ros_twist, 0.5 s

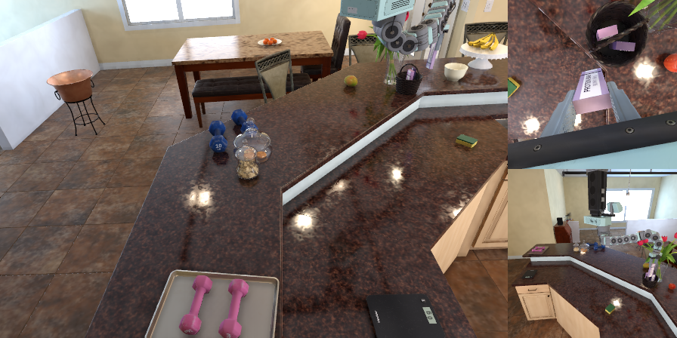R 735 27 318, -3 1 -100, 50 86 0, 45. Base. Camera -1499 -960 1008, 49 65 -58, 77 -64 -6

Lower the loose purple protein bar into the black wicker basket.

twist: {linear: {x: 0.034, y: 0.123, z: -0.062}, angular: {x: 0.03, y: 0.05, z: -0.51}}
gripper: {position: 0.036}
cmd_vel: {linear: {x: 0.000, y: 0.000}, angular: {z: 0.000}}
